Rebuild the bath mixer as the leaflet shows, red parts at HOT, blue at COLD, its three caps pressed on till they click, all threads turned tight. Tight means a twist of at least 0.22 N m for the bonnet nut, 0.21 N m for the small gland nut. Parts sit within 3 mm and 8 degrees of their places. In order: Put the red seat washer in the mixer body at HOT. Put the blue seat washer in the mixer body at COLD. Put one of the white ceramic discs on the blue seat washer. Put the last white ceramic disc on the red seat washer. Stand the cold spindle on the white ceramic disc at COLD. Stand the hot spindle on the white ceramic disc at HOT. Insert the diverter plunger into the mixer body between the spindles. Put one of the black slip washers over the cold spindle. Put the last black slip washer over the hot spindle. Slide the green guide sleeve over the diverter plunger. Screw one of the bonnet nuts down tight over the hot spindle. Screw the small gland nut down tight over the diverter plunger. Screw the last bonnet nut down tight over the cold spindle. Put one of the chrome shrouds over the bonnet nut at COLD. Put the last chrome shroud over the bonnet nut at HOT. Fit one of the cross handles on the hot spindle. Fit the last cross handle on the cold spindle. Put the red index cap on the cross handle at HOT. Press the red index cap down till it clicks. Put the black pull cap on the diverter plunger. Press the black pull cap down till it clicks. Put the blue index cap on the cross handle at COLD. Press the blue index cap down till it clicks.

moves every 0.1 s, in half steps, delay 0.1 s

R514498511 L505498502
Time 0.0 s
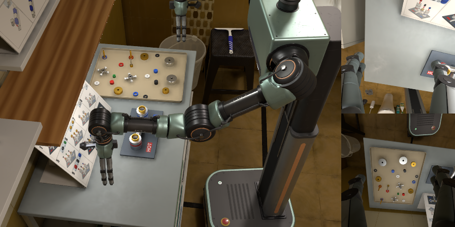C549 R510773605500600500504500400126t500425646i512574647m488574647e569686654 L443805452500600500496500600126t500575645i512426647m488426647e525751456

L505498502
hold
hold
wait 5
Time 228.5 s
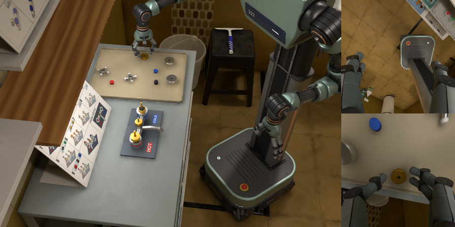C549 R466835638500600500403500475044t500469646i512530647m488530647e535762675 L597837498500600502452498588126t500575645i512426647m488426647e667782535

R499504520500450500500
R500502508500472500500
hold
hold
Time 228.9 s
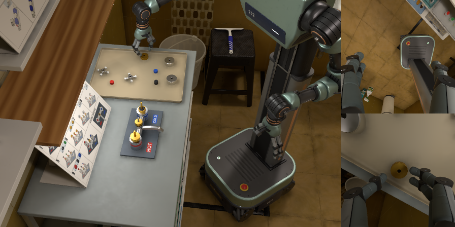C549 R466836642500600499415500447044t500469646i512530647m488530647e535759678 L597837498500600502452498588126t500575645i512426647m488426647e667782535

hold
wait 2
R502498496
hold
hold
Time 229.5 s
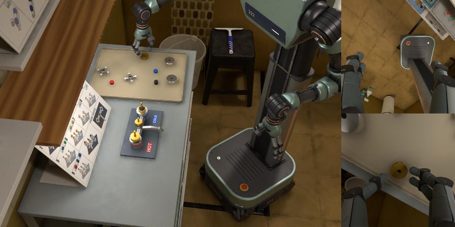C549 R466836642500600499415500447044t500469646i512530647m488530647e535759678 L597837498500600502452498588126t500575645i512426647m488426647e667782535

hold
R502506498
R502516498
R500524498
R500526500
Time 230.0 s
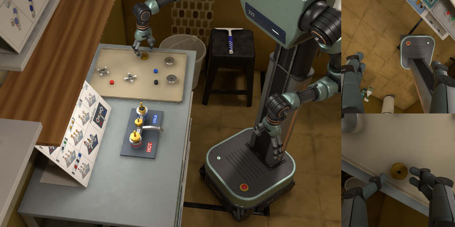C549 R466838642500600499415500447044t500469646i512530647m488530647e535762675 L597837498500600502452498588126t500575645i512426647m488426647e667782535

R500524500
R502518500
R502510498
R502506498
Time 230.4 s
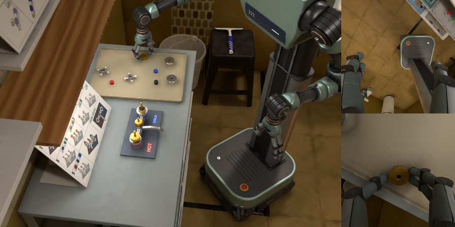C549 R466843642500600499415500447044t500469646i512530647m488530647e536765673 L597837498500600502452498588126t500575645i512426647m488426647e667782535

hold
R502502500m500501500
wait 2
Rt500505500i500495500m500495500
hold
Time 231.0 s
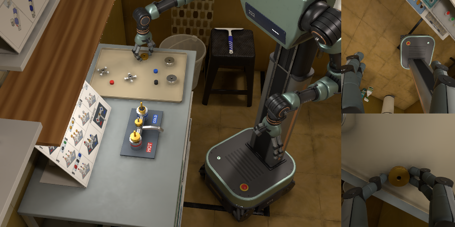C549 R466844642500600499415500447043t500469646i512530647m488529647e536765673 L597837498500600502452498588126t500575645i512426647m488426647e667782535

Ri500495500
Rt500506500i500495500m500495500
Ri500495500m500495500
Rt500506500i500495500m500495500
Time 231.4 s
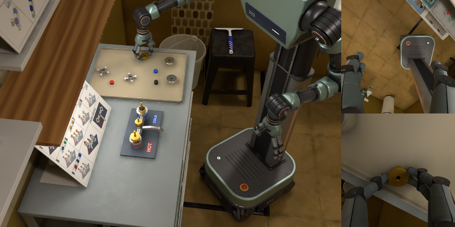C549 R466843642500600500415500447036t500471646i512523647m488525647e536765673 L597837498500600502452498588126t500575645i512426647m488426647e667782535

Rt500502499i500499500m500499500
Rt500506498i500497499m500497499
Rt500510497i500495498m500494498
Rt500513496i500493498m500493498
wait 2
R500494498t500511497
R502484496
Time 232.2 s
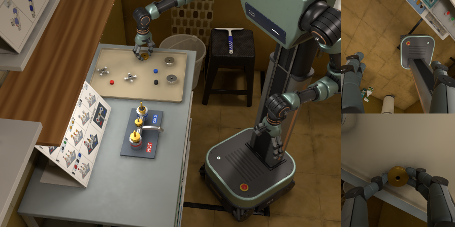C549 R466843642500600499415500447033t500473645i512523647m488524646e536765673 L597837498500600502452498588126t500575645i512426647m488426647e667782535

R501468486502500500500
R503456468
R504452438502490500500
R505454412500476500500
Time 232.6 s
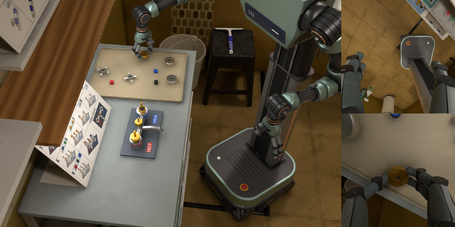C549 R466837637500600500416500446033t500473645i512523647m488524646e535764674 L597837498500600502452498588126t500575645i512426647m488426647e667782535

R502458400500464500500
R502462398500458500500
R502466398500454500500
R504466398500452500500
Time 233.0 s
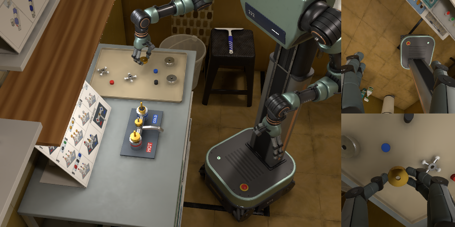C549 R466828613500600500437500422033t500473645i512523647m488524646e533775655 L597837498500600502452498588126t500575645i512426647m488426647e667782535

R504468398500454500500
R504468398500454500500
R504470396500454500500
R504470396500454500500
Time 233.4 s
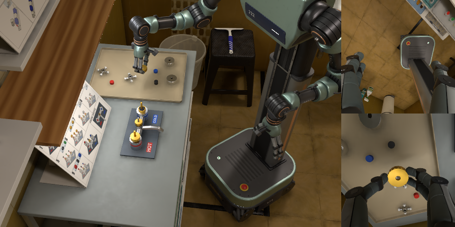C549 R467821591500600500468500405033t500473645i512523647m488524646e532781632 L597837498500600502452498588126t500575645i512426647m488426647e667782535

R504472400502456502500
R504472396500454502500
R504474396500454500500
R504476396500454500500
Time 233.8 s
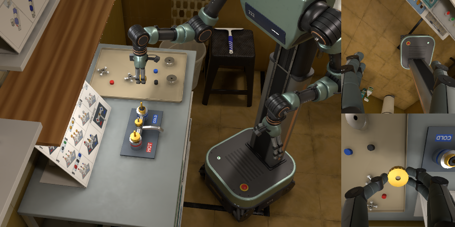C549 R467816571500600500498500400033t500473645i512523647m488524646e532781614 L597837498500600502452498588126t500575645i512426647m488426647e667782535

R504478398500454500500
R504482398500454502500
R503488410498454502500
R503496424498454500500t500510498i500492498m500493498
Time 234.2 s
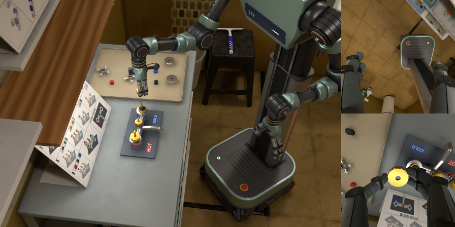C549 R467812547500600500536500407033t500473645i512523647m488524646e531773590 L597837498500600502452498588126t500575645i512426647m488426647e667782535

R502506450500462500500
R503512472500470500500
R504508490498484500500
R502502498
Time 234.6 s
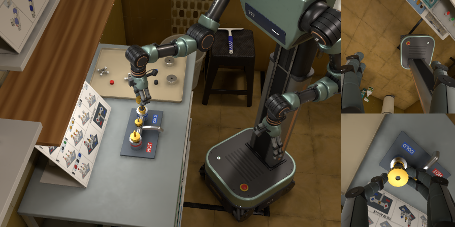C549 R467814539500600500556500417033t500473646i512523647m488524646e531770586 L597837498500600502452498588126t500575645i512426647m488426647e667782535

hold
hold
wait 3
R502498504
hold
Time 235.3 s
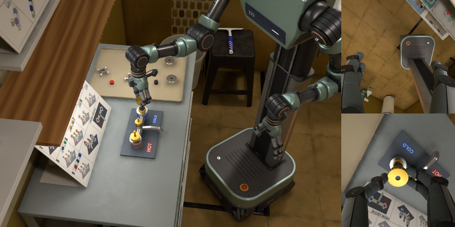C549 R467814539500600500556500417033t500473646i512523647m488524646e531770586 L597837498500600502452498588126t500575645i512426647m488426647e667782535

hold
R502496500
hold
R502498500
R504500500
R506504500
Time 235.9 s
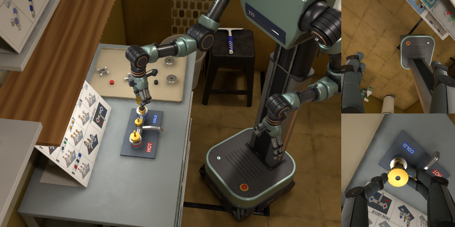C549 R467815540500600500556500417033t500473646i512523647m488524646e531770586 L597837498500600502452498588126t500575645i512426647m488426647e667782535

R506506500
R504508500
R502510500
R502512500
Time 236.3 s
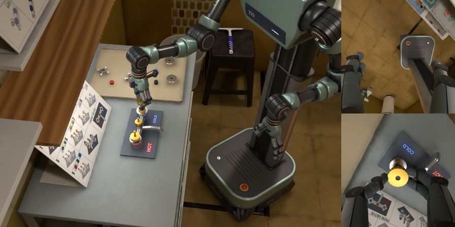C549 R468816540500600500556500417033t500473646i512523647m488524646e531771586 L597837498500600502452498588126t500575645i512426647m488426647e667782535

R502510500
R502506500
R502502500
hold
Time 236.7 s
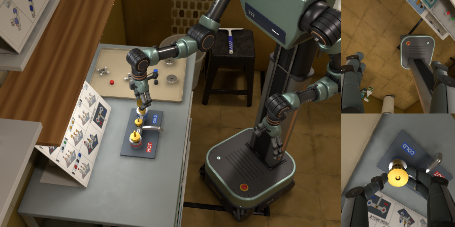C549 R468819540500600500556500417033t500473646i512523647m488524646e531771586 L597837498500600502452498588126t500575645i512426647m488426647e667782535

hold
R502506500
R502512500
R502518500
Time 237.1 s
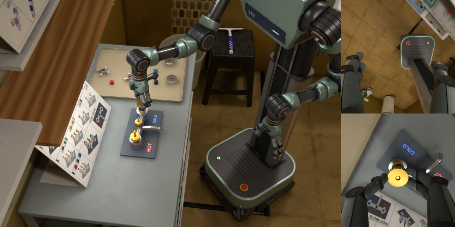C549 R468820539500600500556500417033t500473646i512523647m488524646e532771586 L597837498500600502452498588126t500575645i512426647m488426647e667782535

R502522500
R502522502
R502518502
R502510500
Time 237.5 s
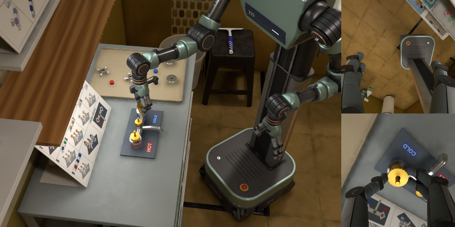C549 R468825539500600500556500417033t500473646i512523647m488524646e532771587 L597837498500600502452498588126t500575645i512426647m488426647e667782535

R502504500
hold
R502498500
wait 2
R502498500500508500500t500516495i500488495m500488496
